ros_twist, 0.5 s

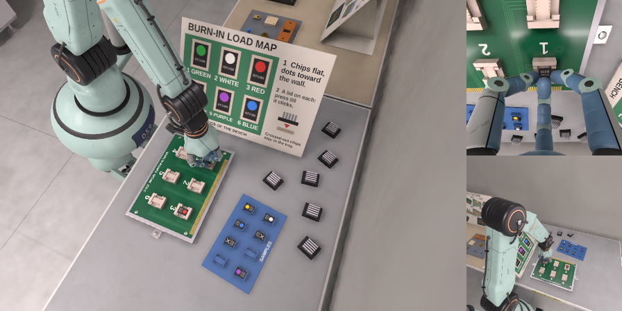R 339 -108 42, 12 -1 -99, 59 81 6, 12, tips 0 -16 146, 15 9 147, 8 -4 131. Camera 548 -448 790, -18 44 -88, 95 31 -4

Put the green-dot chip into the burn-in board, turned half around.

twist: {linear: {x: 0.000, y: 0.002, z: -0.010}, angular: {x: 0.00, y: -0.01, z: -0.01}}
gripper: {position: 0.000}
thumb: {thumb_x: 0.000, thumb_y: 0.000, thumb_z: 0.000}
index: {index_x: 0.000, index_y: 0.000, index_z: 0.000}
middle: {middle_x: 0.000, middle_y: 0.000, middle_z: 0.000}
